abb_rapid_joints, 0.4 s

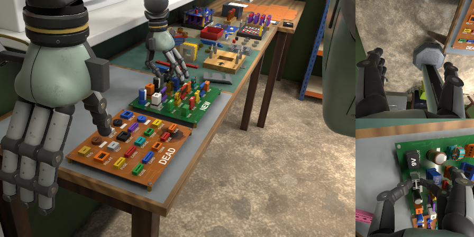R joints 101 43 -129 74 -69 21 -58, 556 -406 38, -15 0 -99, -99 5 15, 9, tips 0 -12 143, 23 78 145, 0 15 146, -23 81 144. L joints 136 55 -125 133 -76 21 -107, 399 269 216, 0 0 -100, 0 -100 0, 126, tips 0 76 145, 23 -74 147, 0 -74 147, -23 -74 147. Torso joints 650. Base. Camera 179 535 471, 27 -82 -51, -93 -36 8
T_ROB_R: MoveAbsJ [101.5,43.2,-129.0,73.7,-69.5,20.8,-57.8], vmax, fine, tool0;
T_ROB_R: g_MoveTo 9.2;
T_ROB_R: Set_thumb [0.0,-12.3,143.1];
T_ROB_R: Set_index [23.0,77.6,145.3];
T_ROB_R: Set_middle [0.0,14.6,145.9];
T_ROB_R: Set_ring [-23.0,80.8,144.3];
T_ROB_L: MoveAbsJ [136.0,54.9,-124.9,132.9,-76.4,21.1,-107.3], vmax, fine, tool0;
T_ROB_L: g_MoveTo 126.1;
T_ROB_L: Set_thumb [0.0,75.7,144.9];
T_ROB_L: Set_index [23.0,-74.0,146.6];
T_ROB_L: Set_middle [0.0,-74.0,146.6];
T_ROB_L: Set_ring [-23.0,-74.0,146.6];
Set_torso [650.4];
Set_base [0.0,0.0,0.0];

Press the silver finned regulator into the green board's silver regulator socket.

T_ROB_R: MoveAbsJ [101.4,43.1,-129.0,73.6,-69.4,20.7,-57.9], vmax, fine, tool0;
T_ROB_R: g_MoveTo 12.4;
T_ROB_R: Set_thumb [0.0,-14.2,142.6];
T_ROB_R: Set_index [23.0,77.5,145.4];
T_ROB_R: Set_middle [0.0,15.9,145.7];
T_ROB_R: Set_ring [-23.0,80.4,144.4];
T_ROB_L: MoveAbsJ [135.9,54.8,-124.9,132.8,-76.3,21.0,-107.3], vmax, fine, tool0;
